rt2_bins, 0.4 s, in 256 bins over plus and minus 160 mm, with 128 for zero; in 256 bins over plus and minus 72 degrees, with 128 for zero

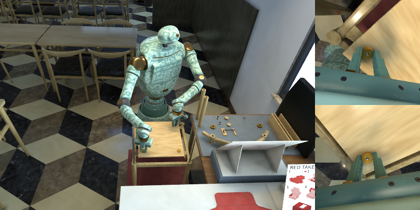R 531 -447 743, 0 -1 -100, 74 67 0, 23. L 444 -104 742, 1 0 -100, 8 -100 0, 24. Base. Camera 1354 -957 1976, -62 45 -65, 56 83 5

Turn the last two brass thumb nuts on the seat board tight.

0 128 128 128 128 128 46 255 129 128 128 128 128 45 255 128 128 128
